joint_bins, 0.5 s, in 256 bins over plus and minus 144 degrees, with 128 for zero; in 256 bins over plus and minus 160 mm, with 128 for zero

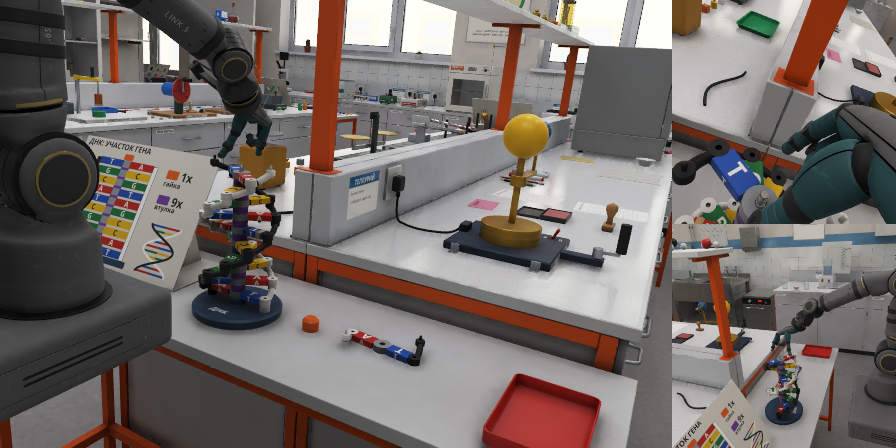R joints 5 -8 -1 125 38 27 -16, 468 35 317, 8 41 -91, 98 -20 -1, 50, tips 13 -5 104, 13 79 106, 5 37 63. Torso joints 573. Base. Camera -341 -646 487, 83 49 -27, 52 -85 7

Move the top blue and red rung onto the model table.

127 129 127 129 131 126 125 88 128 135 128 128 121 128 128 128 128 128 128 128 128
